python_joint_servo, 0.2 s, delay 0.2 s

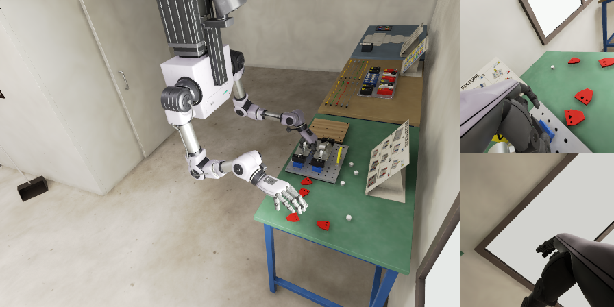R joints 0 0 120 -14 -52 5, 535 -313 405, 51 -19 -84, 85 -7 53, 96, tips 15 -12 123, 26 105 124, 5 106 125, -16 106 122, -40 102 103. L joints -11 19 102 31 -55 -17, 413 332 158, -1 -3 -100, -95 31 0, 31, tips 16 -14 118, 23 -77 117, 5 -43 73, -11 -40 65, -27 -38 59. Torso joints 767. Base. Camera 757 -930 1152, -47 65 -60, 86 49 -13
right.servo_j([0.000, -0.002, 2.096, -0.251, -0.907, 0.093])
right.gripper.move(0.096)
right.move_thumb(0.015, -0.012, 0.123)
right.move_index(0.026, 0.105, 0.124)
right.move_middle(0.005, 0.106, 0.125)
right.move_ring(-0.016, 0.106, 0.122)
right.move_little(-0.040, 0.102, 0.103)
left.servo_j([-0.194, 0.330, 1.781, 0.534, -0.959, -0.298])
left.gripper.move(0.031)
left.move_thumb(0.016, -0.014, 0.118)
left.move_index(0.023, -0.077, 0.117)
left.move_middle(0.005, -0.043, 0.073)
left.move_ring(-0.011, -0.040, 0.065)
left.move_little(-0.027, -0.038, 0.059)
torso.move(0.767)
base.move(0.000, 0.000, 0.000)

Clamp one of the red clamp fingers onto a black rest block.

right.servo_j([0.000, 0.000, 2.096, -0.247, -0.908, 0.094])
left.servo_j([-0.063, 0.150, 1.500, 0.519, -0.882, -0.605])
left.gripper.move(0.021)
left.move_thumb(0.015, -0.018, 0.115)
left.move_index(0.023, -0.076, 0.116)
left.move_middle(0.005, -0.044, 0.072)
left.move_ring(-0.011, -0.040, 0.064)
left.move_little(-0.027, -0.038, 0.058)
